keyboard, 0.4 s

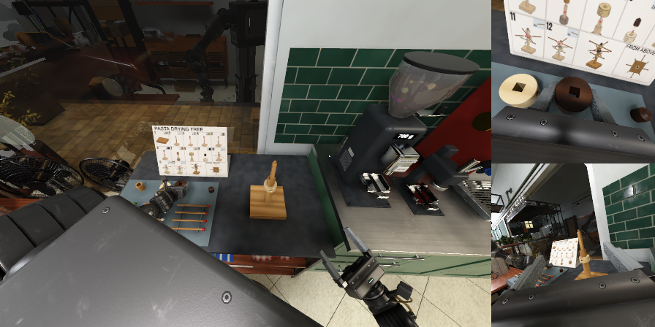R 267 518 145, -52 -24 82, 85 0 53, 110. L -353 753 507, 2 57 82, 100 0 -3, 59. Base. Camera 1610, 0 75 66, 100 0 0

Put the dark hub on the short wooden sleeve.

L> d64 r70 s7 e12 x10
